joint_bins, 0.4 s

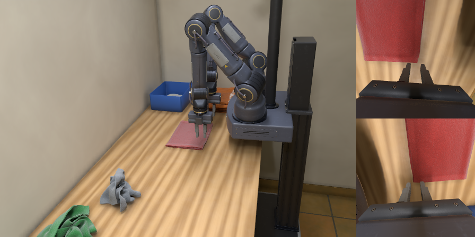R joints -25 47 -4 134 -67 17 1, 287 -88 78, 0 1 -100, 100 -2 0, 24. L joints -15 41 -13 138 -72 12 -14, 291 172 78, 0 0 -100, -100 2 0, 26. Torso joints 576. Base. Camera 4 1539 809, 26 -87 -41, -97 -26 -5

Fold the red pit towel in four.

129 129 129 127 129 130 127 56 130 128 130 127 130 129 126 60 128 74 142 115
